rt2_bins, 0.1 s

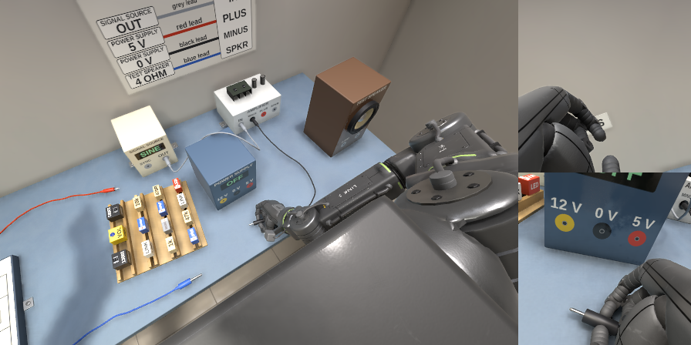R 329 -173 800, 12 42 -90, 96 -28 0, 2, tips 14 27 90, 16 47 91, 6 36 54, -8 34 48, -18 34 44. L 475 291 1108, 54 -32 -78, -84 -21 -50, 8, tips 14 -25 90, 14 -55 92, 5 -36 62, -8 -34 56, -18 -33 50. Base. Head -32 57. Camera 111 -36 1466, 45 -29 -84, -53 -85 0

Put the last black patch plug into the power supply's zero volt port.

0 128 128 132 132 131 122 255 128 128 128 128 128 128 128 128 128 128 128 128 128 128 128 128 128 128 128 128 128 227 128 128 128 128 128 128 128 128 128 128 128 128 128 128 128 128 128 128 128 128
